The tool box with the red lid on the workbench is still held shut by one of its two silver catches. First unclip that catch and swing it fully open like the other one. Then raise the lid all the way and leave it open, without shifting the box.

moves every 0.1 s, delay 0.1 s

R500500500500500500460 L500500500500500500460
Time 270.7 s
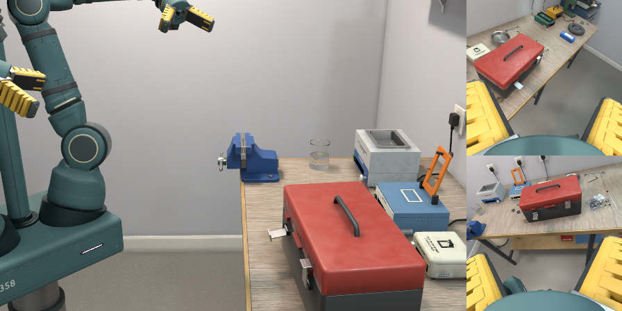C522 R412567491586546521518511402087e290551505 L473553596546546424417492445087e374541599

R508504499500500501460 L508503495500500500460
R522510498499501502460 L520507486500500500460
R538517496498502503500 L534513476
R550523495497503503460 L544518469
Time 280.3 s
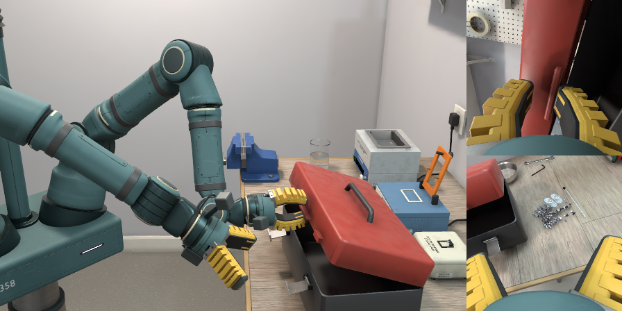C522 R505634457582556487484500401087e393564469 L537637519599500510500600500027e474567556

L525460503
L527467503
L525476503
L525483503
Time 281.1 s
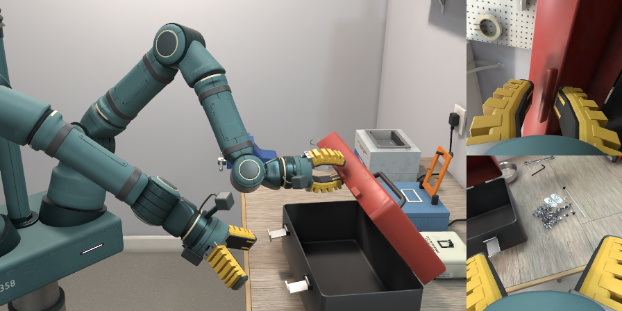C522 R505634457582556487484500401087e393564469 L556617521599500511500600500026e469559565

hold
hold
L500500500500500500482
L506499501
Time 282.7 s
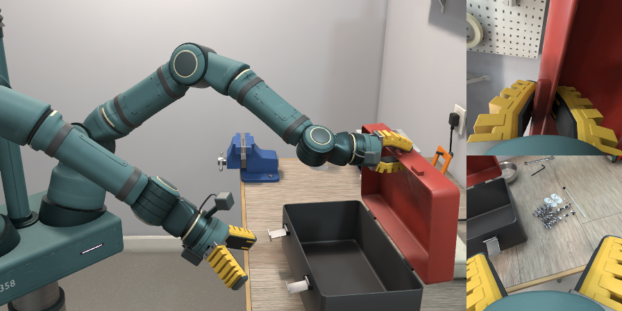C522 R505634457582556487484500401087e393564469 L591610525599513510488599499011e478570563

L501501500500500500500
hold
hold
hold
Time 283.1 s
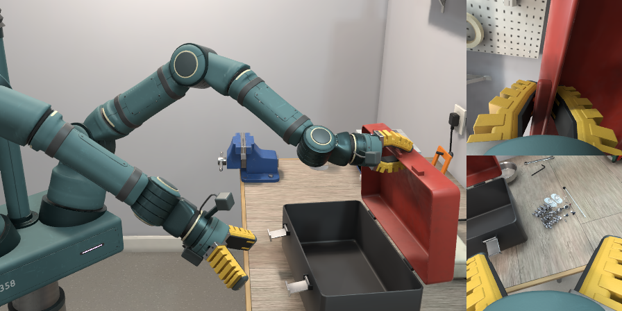C522 R505634457582556487484500401087e393564469 L591609525599512510488599499011e478570563

hold
L511504501500500503500
L523507502499500506500
L530508503499500507500
L528508503499500506500
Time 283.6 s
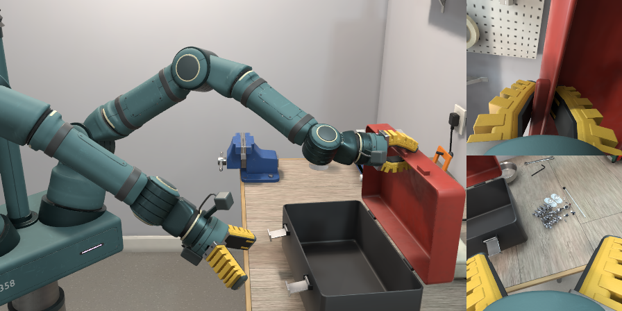C522 R505634457582556487484500401087e393564469 L595610525598516510484599498011e480573562

L524508503
L518507502500500501500
L509504501
L503503500
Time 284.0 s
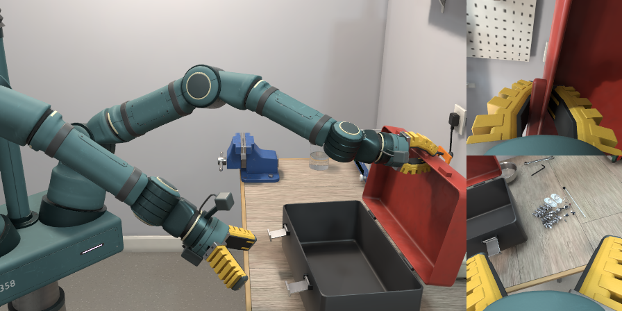C522 R505634457582556487484500401087e393564469 L606612526597521510479598498009e485582559

hold
hold
L501499500500500500540
L501497500500500500540
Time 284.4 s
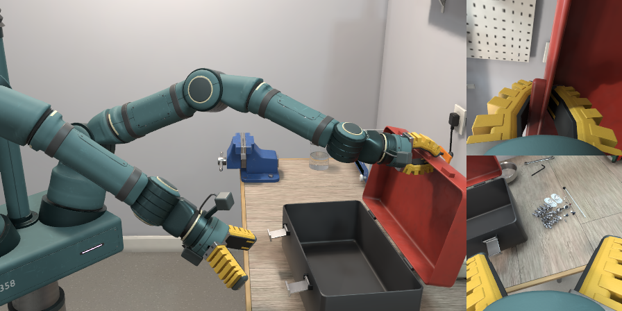C522 R505634457582556487484500401087e393564469 L607612526597521510479598498009e486584559

L501496500500500500540
L498496500500500500540
L491495499500500500540
L482495498500500500536
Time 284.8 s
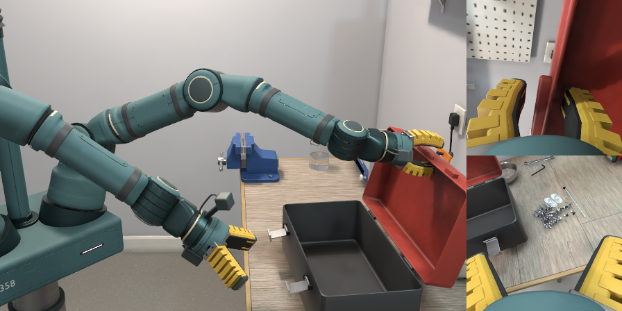C522 R505634457582556487484500401087e393564469 L607611526597521510479598498051e486583559

L468492496
L456490495500500502500
L449489494499500505500
L448490494499500508500
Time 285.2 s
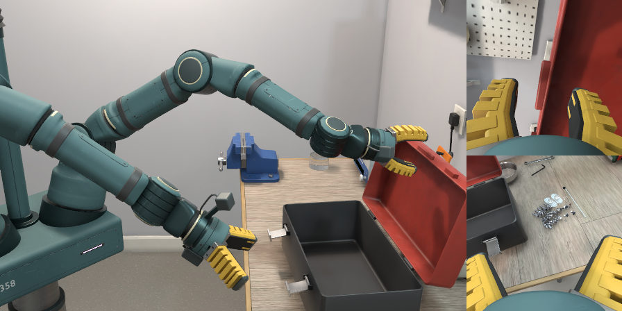C522 R505634457582556487484500401087e393564469 L595608525597522510478598498063e479571563

L448491494499499509500
L449492494499499510500
L453493494499500509500
L458494495499500508500
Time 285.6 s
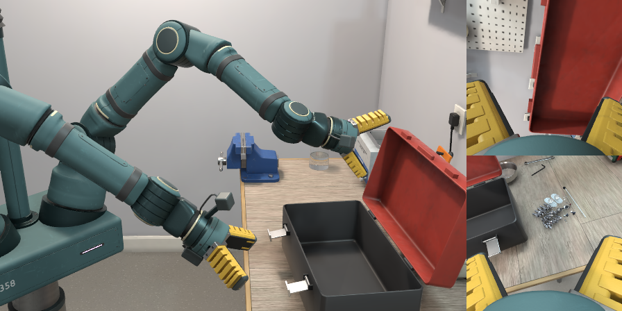C522 R505634457582556487484500401087e393564469 L573605523594533510467594496087e467557569

L465496496500500507500
L473497497500500506500
L485498498
hold
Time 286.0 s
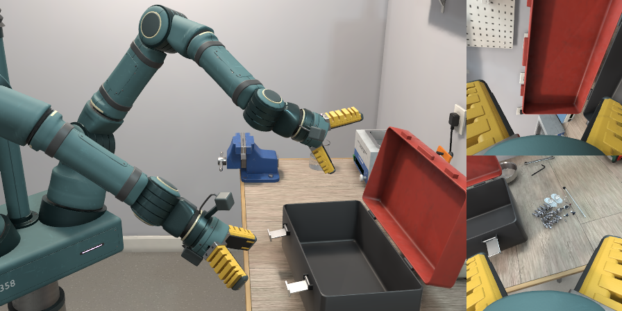C522 R505634457582556487484500401087e393564469 L558602521590542509459591496087e460550573

hold
hold
hold
hold
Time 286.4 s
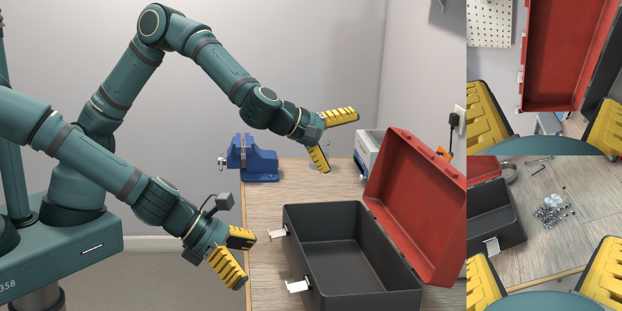C522 R505634457582556487484500401087e393564469 L557602521590543509458590496087e459550574

hold
hold
hold
hold
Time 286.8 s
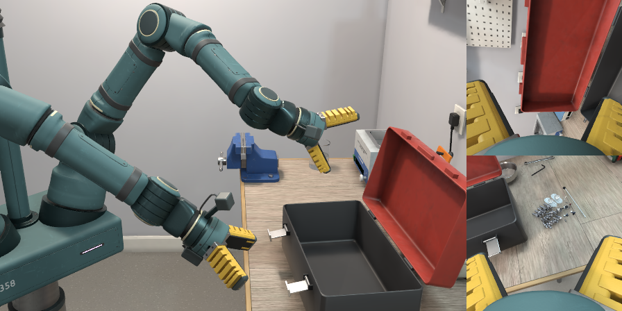C522 R505634457582556487484500401087e393564469 L557602521590543509458590496087e459550574

hold
hold
hold
hold
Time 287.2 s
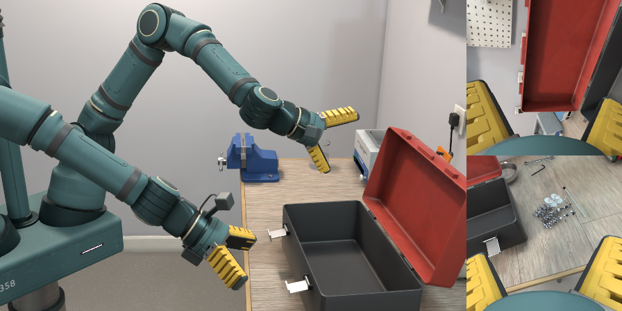C522 R505634457582556487484500401087e393564469 L557602521590543509458590496087e459550574

done
